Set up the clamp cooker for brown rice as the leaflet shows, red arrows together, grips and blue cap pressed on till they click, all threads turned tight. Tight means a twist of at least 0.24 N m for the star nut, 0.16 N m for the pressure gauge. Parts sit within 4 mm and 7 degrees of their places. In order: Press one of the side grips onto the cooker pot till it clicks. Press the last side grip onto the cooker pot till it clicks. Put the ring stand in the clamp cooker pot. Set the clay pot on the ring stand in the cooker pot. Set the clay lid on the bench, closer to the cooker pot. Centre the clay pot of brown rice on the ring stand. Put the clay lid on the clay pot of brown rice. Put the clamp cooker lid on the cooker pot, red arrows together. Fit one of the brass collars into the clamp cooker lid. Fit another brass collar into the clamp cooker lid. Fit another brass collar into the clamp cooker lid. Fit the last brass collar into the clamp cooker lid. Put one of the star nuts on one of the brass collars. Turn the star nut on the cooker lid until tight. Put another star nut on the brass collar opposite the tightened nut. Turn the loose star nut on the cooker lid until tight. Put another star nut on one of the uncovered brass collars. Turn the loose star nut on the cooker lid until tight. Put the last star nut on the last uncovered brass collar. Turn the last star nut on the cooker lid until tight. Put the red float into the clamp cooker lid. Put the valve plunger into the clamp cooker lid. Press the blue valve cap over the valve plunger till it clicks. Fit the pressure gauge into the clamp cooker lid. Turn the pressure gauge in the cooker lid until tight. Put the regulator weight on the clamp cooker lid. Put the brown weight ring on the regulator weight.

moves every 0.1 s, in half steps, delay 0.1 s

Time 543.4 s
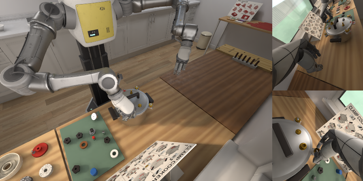C545 R485635341482598511584521450007t517534623i519567624m507549568r489546560e383581346 L564613411500600500530500595032t515473635i526426636m507425636r489457571e573537519

Rt502519492
Rt502519492
Rt502519492
Rt502519492
Rt502519492
R496498500t502519492
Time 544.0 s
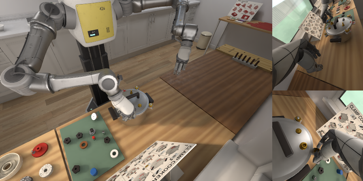C545 R485636341482598511584521450007t517534623i519567624m507549568r489546560e383581346 L564613411500600500530500595032t515473635i526426636m507425636r489457571e573537519

Rt502519492
Rt502519492
Rt502519492
Rt502519492
R497502501t502519492
R497508501t502519492
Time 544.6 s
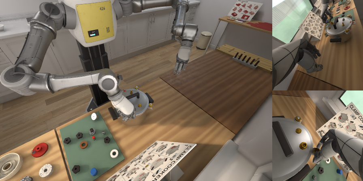C545 R485636341482598511584521450007t517534623i519567624m507549568r489546560e383581346 L564614411500600500530500595032t515473635i526426636m507425636r489457571e573537519

R497510501t501510497i501492497
Rt500501500i500499500
Rt500499500i500501500
hold
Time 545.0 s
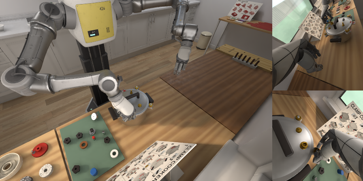C545 R485637341482598511584521450008t517534624i518567624m507549568r489546560e383582346 L564613411500600500530500595032t515473635i526426636m507425636r489457571e573537519

Rt500499500i500502500
Rt500498500
Rt499495500i499505500m500500501r500500501
Rt499493499i499507499m500499505r500498505
